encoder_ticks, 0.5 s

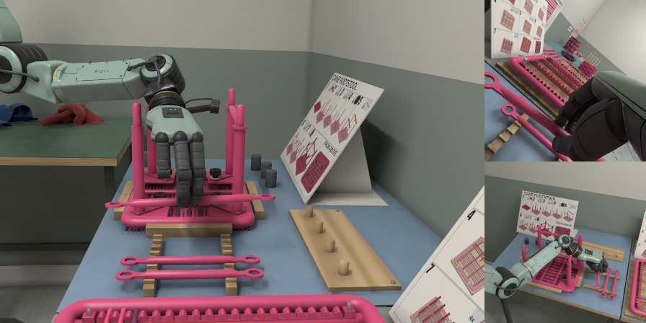R joints 19 28 68 -50 -67 64, 683 -369 109, 7 -34 -94, 23 -91 34, 9, tips 20 42 148, 30 71 149, 8 70 149, -13 51 68. Torso joints 706. Base. Camera 757 -1100 372, 2 96 -27, 100 -1 3
2263,2370,2824,1478,1283,2780,9,20,42,148,30,71,149,8,70,149,-13,51,68,706,0,0,2048

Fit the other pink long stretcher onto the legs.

2288,2307,3102,1648,1259,2482,0,20,52,145,30,66,148,8,64,147,-13,51,68,706,0,0,2048
